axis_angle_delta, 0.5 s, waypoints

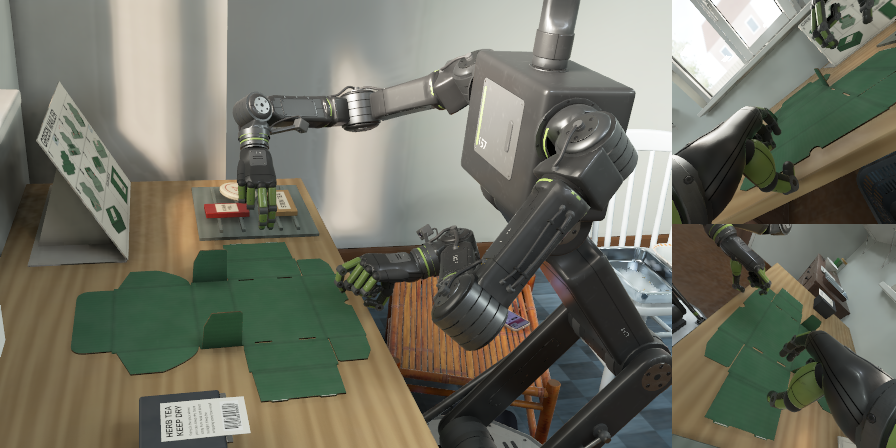R 486 -198 105, 0 7 -100, 2 100 7, 58, tips 15 11 124, 23 84 125, 6 84 125, -10 40 66, -21 39 60. L 350 26 29, 54 1 -84, -84 0 -54, 29, tips 16 -16 107, 16 -77 108, 6 -44 74, -10 -40 66, -22 -39 60. Base. Camera 699 1161 739, -24 -87 -42, -97 23 7

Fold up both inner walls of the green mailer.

right position: 4.4 2.8 0.3; rotation: -0.76 -0.65 0.00 2.5; gripper: 4.2; thumb: 0.0 0.9 0.0; index: 0.0 -0.8 0.0; middle: 0.0 -0.9 0.0; ring: 0.0 0.0 0.1; little: 0.0 0.0 0.1
left position: 0.9 2.5 1.4; rotation: 0.04 0.34 -0.94 9.1; gripper: 2.9; thumb: 0.0 0.0 0.0; index: 0.0 0.0 0.0; middle: 0.0 0.0 -0.1; ring: 0.0 0.0 -0.1; little: 0.1 0.0 -0.1
